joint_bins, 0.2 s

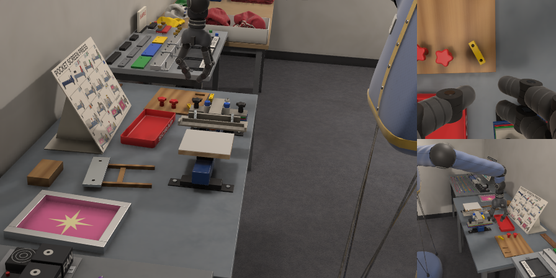R joints 110 66 -125 99 -71 5 -48, 704 -576 160, 1 1 -100, -98 17 0, 24, tips 0 -24 177, 15 22 178, -15 22 179. Torso joints 781. Base. Camera 487 1346 801, 7 -90 -42, -99 -10 5

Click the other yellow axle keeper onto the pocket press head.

128 126 125 122 130 132 74 40 128 128 128 128 128 128 128 128 128 128 128 128 128
